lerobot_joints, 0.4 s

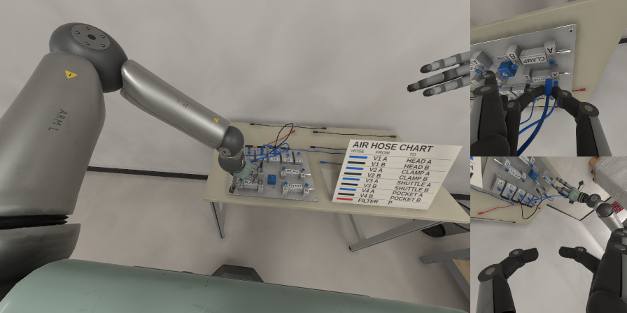R joints 145 58 -135 69 -77 71 -23, 561 -390 1366, 20 76 -62, -72 54 43, 30, tips 0 -25 129, 23 99 132, 0 23 131, -23 102 129. L joints 112 11 -128 117 -49 -22 86, 524 18 1001, 46 -12 -88, 25 97 0, 6, tips 0 12 144, 23 -89 140, 0 -11 146, -23 -78 145. Torso joints 830. Base. Head 6 49. Camera 133 5 1553, 65 7 -76, 10 -99 0
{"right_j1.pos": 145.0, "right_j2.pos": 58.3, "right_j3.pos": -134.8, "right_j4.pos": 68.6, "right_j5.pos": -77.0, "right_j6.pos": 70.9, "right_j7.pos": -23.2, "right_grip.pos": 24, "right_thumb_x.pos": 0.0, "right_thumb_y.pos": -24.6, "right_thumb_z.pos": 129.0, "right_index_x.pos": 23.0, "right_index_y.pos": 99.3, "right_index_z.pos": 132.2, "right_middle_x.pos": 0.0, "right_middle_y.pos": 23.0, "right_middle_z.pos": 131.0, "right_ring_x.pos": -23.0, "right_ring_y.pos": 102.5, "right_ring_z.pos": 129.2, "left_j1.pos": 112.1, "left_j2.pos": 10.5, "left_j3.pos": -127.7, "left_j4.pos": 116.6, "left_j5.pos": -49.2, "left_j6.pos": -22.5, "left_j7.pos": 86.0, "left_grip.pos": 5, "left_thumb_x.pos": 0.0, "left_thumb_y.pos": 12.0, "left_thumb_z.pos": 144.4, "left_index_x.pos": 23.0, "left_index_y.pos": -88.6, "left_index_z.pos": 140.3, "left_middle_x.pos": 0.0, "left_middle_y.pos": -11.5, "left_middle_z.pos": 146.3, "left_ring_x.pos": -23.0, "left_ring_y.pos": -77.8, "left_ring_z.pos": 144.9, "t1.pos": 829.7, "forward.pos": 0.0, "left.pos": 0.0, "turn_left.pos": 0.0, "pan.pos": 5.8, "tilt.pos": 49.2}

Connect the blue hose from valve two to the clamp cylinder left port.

{"right_j1.pos": 145.0, "right_j2.pos": 58.4, "right_j3.pos": -134.7, "right_j4.pos": 68.7, "right_j5.pos": -77.1, "right_j6.pos": 70.8, "right_j7.pos": -23.2, "right_grip.pos": 24, "right_thumb_x.pos": 0.0, "right_thumb_y.pos": -24.8, "right_thumb_z.pos": 129.4, "right_index_x.pos": 23.0, "right_index_y.pos": 102.8, "right_index_z.pos": 128.7, "right_middle_x.pos": 0.0, "right_middle_y.pos": 23.1, "right_middle_z.pos": 130.9, "right_ring_x.pos": -23.0, "right_ring_y.pos": 102.3, "right_ring_z.pos": 129.5, "left_j1.pos": 107.5, "left_j2.pos": 10.8, "left_j3.pos": -128.1, "left_j4.pos": 113.6, "left_j5.pos": -48.3, "left_j6.pos": -25.3, "left_j7.pos": 82.8, "left_grip.pos": 0, "left_thumb_x.pos": 0.0, "left_thumb_y.pos": -2.9, "left_thumb_z.pos": 137.5, "left_index_x.pos": 23.0, "left_index_y.pos": -88.3, "left_index_z.pos": 140.2, "left_middle_x.pos": 0.0, "left_middle_y.pos": 14.4, "left_middle_z.pos": 132.3, "left_ring_x.pos": -23.0, "left_ring_y.pos": -77.9, "left_ring_z.pos": 144.9, "t1.pos": 829.8, "forward.pos": 0.0, "left.pos": 0.0, "turn_left.pos": 0.0, "pan.pos": 5.9, "tilt.pos": 49.1}
